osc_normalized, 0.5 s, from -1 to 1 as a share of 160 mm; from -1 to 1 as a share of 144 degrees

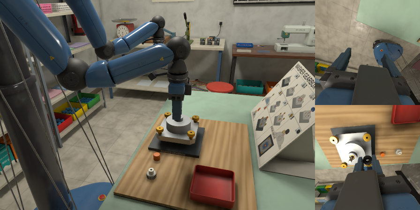R 547 -78 1000, 0 0 -100, -5 -100 0, 27. L 416 470 1020, 0 0 -100, 0 -100 0, 94. Base. Camera 577 -752 1367, -13 89 -44, 99 13 -3

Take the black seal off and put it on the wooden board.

[-0.039, -0.609, -0.437, 0.000, 0.000, 0.000, 0.56, 0.000, 0.000, 0.000, 0.000, 0.000, 0.000, -1.00, 0.000, 0.000, 0.000]
